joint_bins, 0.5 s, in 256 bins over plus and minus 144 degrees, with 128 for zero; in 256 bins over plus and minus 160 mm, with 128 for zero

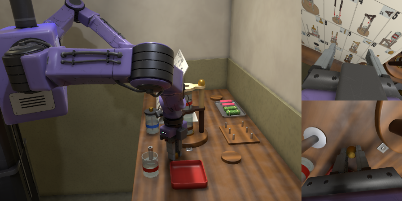R joints 93 34 55 100 68 67 -68, 462 -143 15, 0 0 -100, 89 45 0, 23. L joints 137 54 22 124 28 43 -99, 556 270 187, 71 -4 -71, -5 -100 0, 80. Torso joints 756. Camera 173 -906 541, 25 90 -36, 95 -29 -7

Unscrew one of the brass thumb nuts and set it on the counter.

128 128 128 128 128 128 128 115 128 128 128 128 128 128 128 217 128
